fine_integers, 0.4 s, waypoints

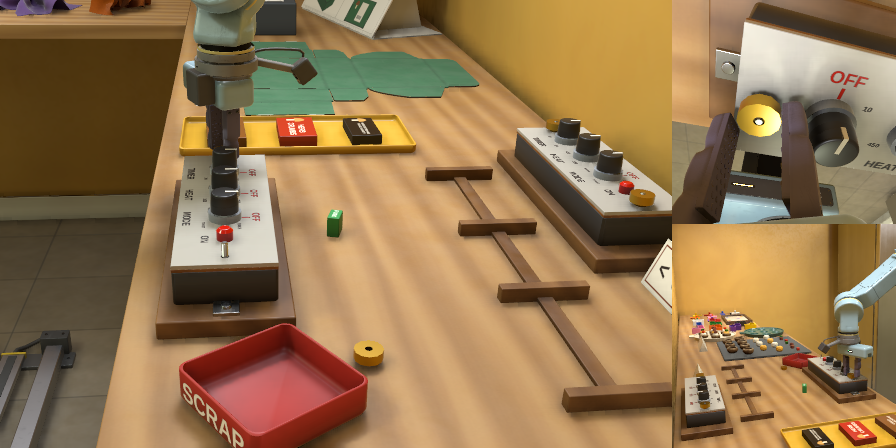R 565 124 80, 0 2 -100, 44 -90 -1, 29. Camera 571 -777 398, 12 90 -42, 99 -12 3
56502,12358,7983,-30449,-7118,-64,2924

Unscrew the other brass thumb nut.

57102,13249,8079,-26588,-16606,-80,1752
